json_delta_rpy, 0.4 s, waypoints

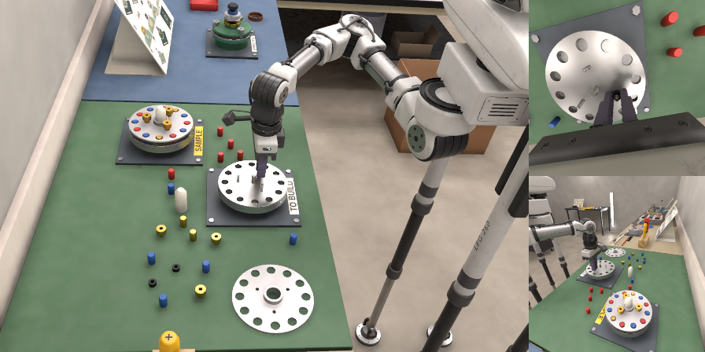R 615 -54 925, 1 0 -100, 1 -100 0, 14. Base. Camera 743 895 1729, -11 -75 -65, -99 7 8

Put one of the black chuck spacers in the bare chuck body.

{"arm": {"position": {"x": 0.0, "y": 0.0, "z": -1.0}, "grip": 0.25}, "base": {"forward": -0.2, "left": -0.1, "turn_left": 0.0}}
